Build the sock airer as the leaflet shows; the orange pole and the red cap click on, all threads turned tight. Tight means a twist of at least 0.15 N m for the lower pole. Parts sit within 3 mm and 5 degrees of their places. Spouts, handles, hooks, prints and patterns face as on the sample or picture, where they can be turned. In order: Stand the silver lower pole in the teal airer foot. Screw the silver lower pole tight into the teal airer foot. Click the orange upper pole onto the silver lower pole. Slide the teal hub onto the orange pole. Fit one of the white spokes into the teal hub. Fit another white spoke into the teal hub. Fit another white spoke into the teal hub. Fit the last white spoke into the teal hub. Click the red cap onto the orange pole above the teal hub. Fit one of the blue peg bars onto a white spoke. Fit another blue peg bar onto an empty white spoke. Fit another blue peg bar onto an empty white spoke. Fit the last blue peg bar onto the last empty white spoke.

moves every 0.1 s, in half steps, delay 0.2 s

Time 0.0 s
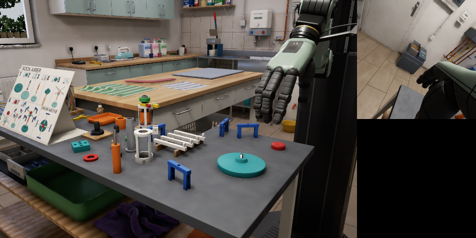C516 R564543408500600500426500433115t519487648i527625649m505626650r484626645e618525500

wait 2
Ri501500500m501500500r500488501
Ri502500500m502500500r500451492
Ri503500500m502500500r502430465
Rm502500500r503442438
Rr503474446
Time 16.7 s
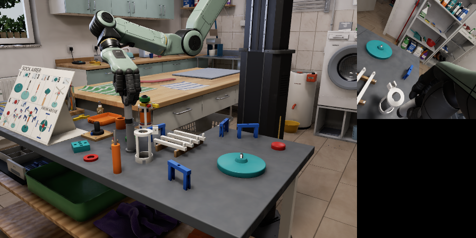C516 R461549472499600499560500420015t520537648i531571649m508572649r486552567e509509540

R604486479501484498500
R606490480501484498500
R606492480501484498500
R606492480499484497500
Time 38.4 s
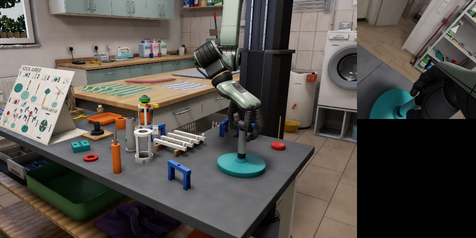C516 R549573454499600499582500443027t519533649i531580650m508579650r486549580e550525549

R500500500502424501500t500504500i499496500m500497500
R500498500502446501500t500505500i499495500m500496500
R502498501502472501500i500495500m500496500
Rt500501500i500495500m500495500
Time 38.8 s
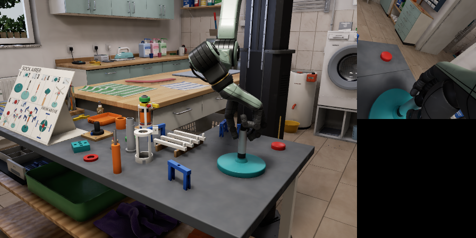C516 R548574454500600499600500503026t519534649i531579650m508579650r486549580e545518530

R500500500502502501500t500499500i500495500m500495500
R500500500500506500500i500499500m500495500
R500502500500530500500t501506499i500498499m500499499
R498502499500566500500t501514497i499495498m500497498r500500497
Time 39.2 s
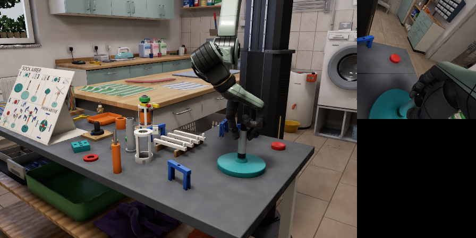C516 R549573454500600500599500515019t519535649i531573650m508573650r486549580e544516527

R499500502500586500500t502520494i498491497m500494497
R500500504500590500500t503520494i498490497m500493497r500500496
R501500503500588500500i498489497m499492497r500500497
R502500501499582502500r500500497
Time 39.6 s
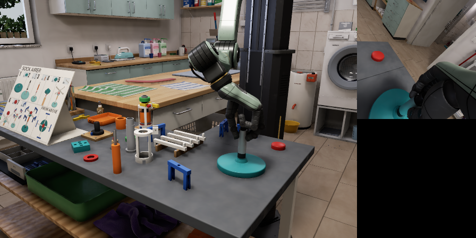C516 R548573454500600500596500473016t518537649i531573650m508572649r486549577e546521538

R502500501497578501500r500500497
R501500503497572501500m500493497r500501497
R502500501498566499500
R502500501500562500500t505519494r500501497
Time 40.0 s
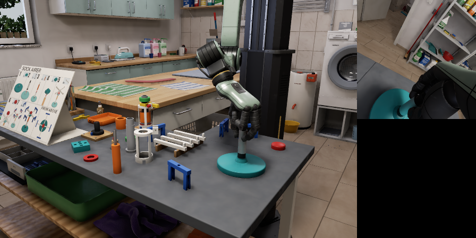C516 R548574454500600501561500421015t518538648i531573650m507571649r486549574e553526556

R502500501499560502500
R502500501499558502500r500501497
R502500501499554502500
R503500499499554502500
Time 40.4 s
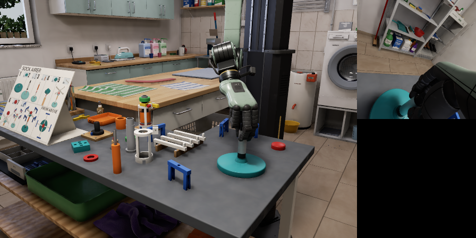C516 R548574454501600500517500401015t518538648i531573650m508571649r486550570e557528566

R503500499499554502500
R503500499500554500500
R503500499500556500500
R503500499501556503500
